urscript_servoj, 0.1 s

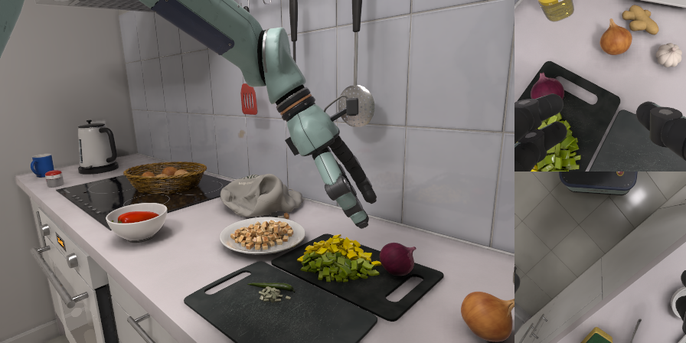R joints -31 33 8 86 -47 89 -71, 530 34 239, 0 0 -100, 0 100 0, 152, tips 0 -92 177, 15 90 178, -15 90 178. L joints 67 9 20 98 3 54 1, 490 621 180, 50 -14 -86, -22 -97 3, 71, tips 0 47 177, 15 -46 178, -15 -46 178. Torso joints 535. Camera 373 46 389, -8 97 -25, 100 6 -6
servoj([-0.5382, 0.5820, 0.1344, 1.4935, -0.8208, 1.5606, -1.2360]) # right
rq_move(0) # right
set_thumb([0.000, -0.092, 0.177]) # right
set_index([0.015, 0.090, 0.178]) # right
set_middle([-0.015, 0.090, 0.178]) # right
servoj([1.1684, 0.1651, 0.3453, 1.7126, 0.0437, 0.9403, 0.0174]) # left
rq_move(137) # left
set_thumb([0.000, 0.047, 0.177]) # left
set_index([0.015, -0.046, 0.178]) # left
set_middle([-0.015, -0.046, 0.178]) # left
set_torso([0.535])

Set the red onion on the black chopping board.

halt
